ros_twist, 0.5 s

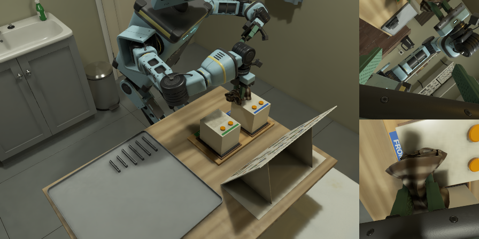R 509 -174 161, 1 0 -100, 94 -35 1, 19. L 417 90 255, -4 -98 -20, 55 -19 81, 110. Base. Camera 840 -1192 1029, -38 61 -69, 86 50 -4

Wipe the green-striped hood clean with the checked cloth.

right_twist: {linear: {x: -0.011, y: -0.029, z: 0.000}, angular: {x: 0.00, y: 0.00, z: 0.00}}
right_gripper: {position: 0.011}
left_twist: {linear: {x: 0.000, y: 0.000, z: 0.000}, angular: {x: 0.00, y: 0.00, z: 0.00}}
left_gripper: {position: 0.110}
cmd_vel: {linear: {x: 0.000, y: 0.000}, angular: {z: 0.000}}
